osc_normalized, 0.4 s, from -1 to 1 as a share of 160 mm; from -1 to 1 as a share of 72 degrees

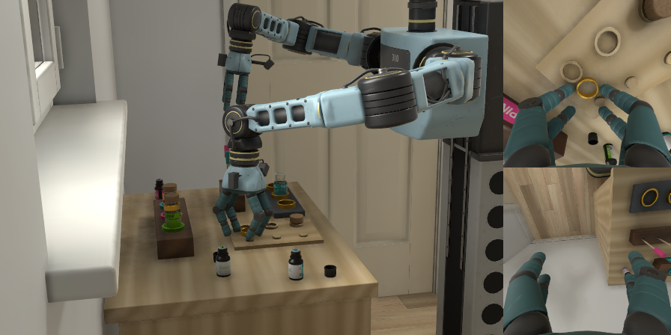R 468 -233 202, 17 -1 -99, 9 100 0, 112, tips 19 -66 131, 19 66 131, -19 66 131, -19 -66 131. L 513 237 25, 6 8 -99, -77 63 1, 35, tips 19 25 131, 19 -26 131, -19 -26 131, -19 25 131. Base. Camera 685 1572 522, -14 -95 -26, -99 15 -3

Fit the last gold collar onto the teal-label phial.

[0.002, 0.000, -0.001, 0.000, 0.000, 0.000, -1.00, 0.000, 0.000, 0.000, 0.000, 0.000, 0.000, 0.000, 0.000, 0.000, 0.000, 0.000, 0.000, 0.000, 0.000, 0.000, 0.000, 0.000, 0.000, 0.67, -0.001, -0.041, 0.000, 0.000, 0.033, 0.001, 0.000, 0.050, 0.000, 0.000, -0.002, -0.002, 0.000, 0.000, 0.000]
